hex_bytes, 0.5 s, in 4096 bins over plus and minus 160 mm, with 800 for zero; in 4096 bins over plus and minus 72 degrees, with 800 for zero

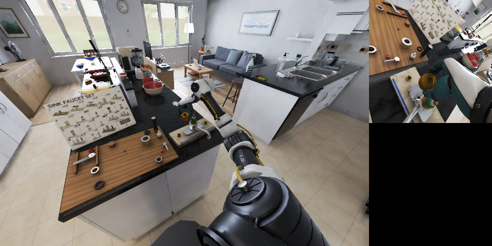R 5 435 615, 0 100 0, -92 0 39, 41, tips 14 18 124, 23 74 126, 6 73 125, -10 42 56, -22 41 51. Base. Head -42 38. Camera 624, 0 63 78, 100 0 0

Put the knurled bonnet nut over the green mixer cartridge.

52E6847F58027F961DBA6800800800800800800800800800800800800800800800800800800800800
